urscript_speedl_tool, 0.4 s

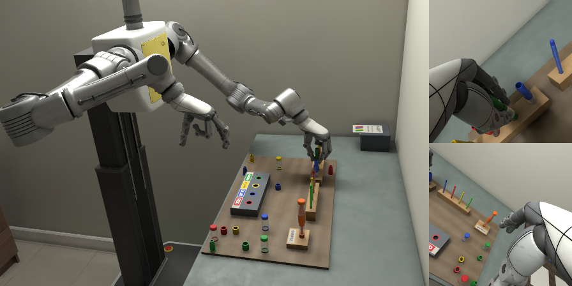R -75 468 1030, 0 100 0, 96 0 -28, 104, tips 9 -10 133, 26 112 135, 7 113 135, -11 43 71. L 304 707 1324, 0 100 0, -89 0 45, 8, tips 16 -37 134, 25 -62 135, 6 -60 135, -11 -46 60. Camera 793, -4 42 91, 100 10 0

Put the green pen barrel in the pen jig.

speedl(in_tool([0.000, 0.000, 0.000, 0.00, 0.00, 0.00]), a=5) # right
rq_move(0) # right
set_thumb([0.000, 0.000, 0.000]) # right
set_index([0.000, 0.000, 0.000]) # right
set_middle([0.000, 0.000, 0.000]) # right
set_ring([0.000, 0.000, 0.000]) # right
speedl(in_tool([0.081, 0.124, -0.072, 0.01, 0.00, 0.13]), a=5) # left
rq_move(255) # left
set_thumb([-0.002, -0.004, 0.000]) # left
set_index([0.000, 0.000, 0.000]) # left
set_middle([0.000, 0.000, 0.000]) # left
set_ring([0.000, 0.000, 0.000]) # left
